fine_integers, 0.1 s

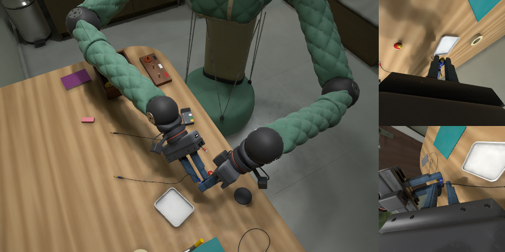R 944 189 879, 45 70 -56, 30 -70 -64, 22. L 962 211 874, 39 -54 -74, 84 -13 53, 15. Camera 1261 279 1592, -54 -20 -82, -36 93 0
94409,18867,87856,-22472,-1280,-7051,2189,96179,21128,87426,19426,14249,-129,1531

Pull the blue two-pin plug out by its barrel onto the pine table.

94406,18857,87849,-22448,-1259,-7029,1689,96182,21129,87421,19426,14247,-134,1069
